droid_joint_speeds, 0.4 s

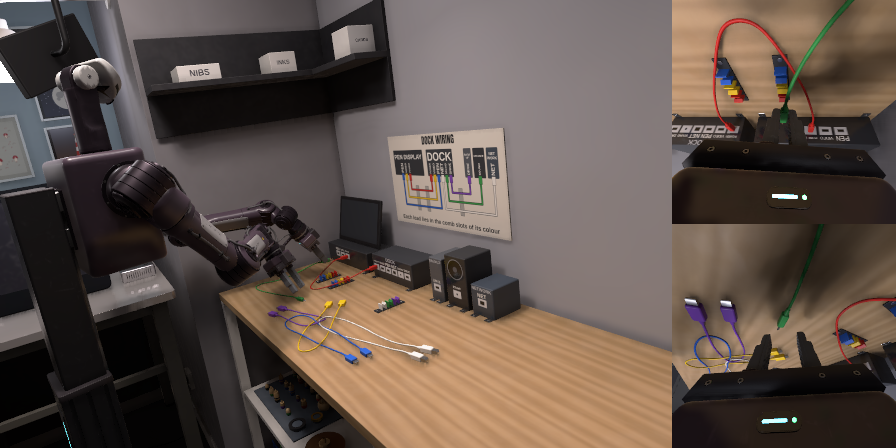R joints 37 -5 -55 64 -9 -104 121, 540 -3 50, 22 -48 -85, 91 42 0, 36. L joints 48 9 -35 52 -41 -49 50, 721 74 77, 49 -18 -85, 34 94 0, 11. Torso joints 836. Base. Camera -225 -1213 554, 61 76 -22, 75 -64 -15

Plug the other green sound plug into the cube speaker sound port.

[0.00, -0.04, -0.07, -0.22, 0.06, 0.17, 0.04, 0.67, 0.00, 0.00, 0.00, 0.00, 0.00, 0.00, 0.00, 1.00, 0.000, 0.000, 0.000, 0.000]
